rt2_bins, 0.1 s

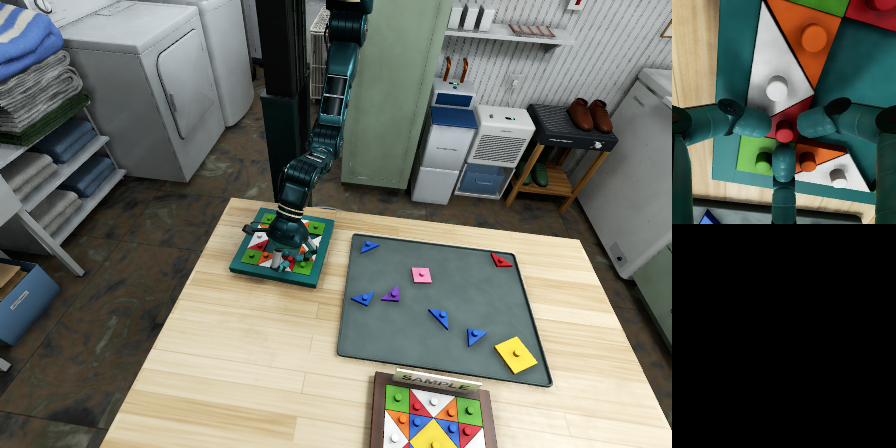R 40 -577 28, 0 -1 -100, 30 95 -1, 23, tips 0 -19 136, 17 10 136, -17 10 136. Base. Camera 225 -1079 732, -9 68 -73, 98 18 4

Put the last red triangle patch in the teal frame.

0 128 128 129 128 128 128 214 128 128 128 128 128 128 128 128 128 128 128 128
